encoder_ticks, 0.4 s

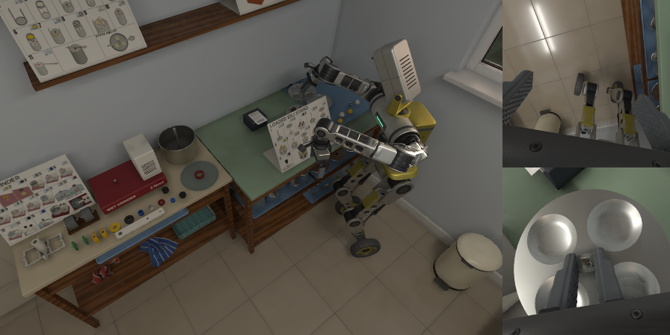R joints 117 1 103 117 -77 -82 62, 360 -506 1014, 57 -2 -82, -3 -100 0, 18. L joints 132 34 -118 74 -57 98 -146, 490 231 1166, 0 0 -100, 0 -100 0, 110. Torso joints 403. Base. Camera 839 1038 2154, -6 -64 -76, -99 12 -3
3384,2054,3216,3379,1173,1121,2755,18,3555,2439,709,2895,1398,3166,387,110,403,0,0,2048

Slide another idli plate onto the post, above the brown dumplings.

3375,2056,3226,3380,1184,1124,2746,0,3554,2439,709,2895,1398,3165,387,110,403,0,0,2048
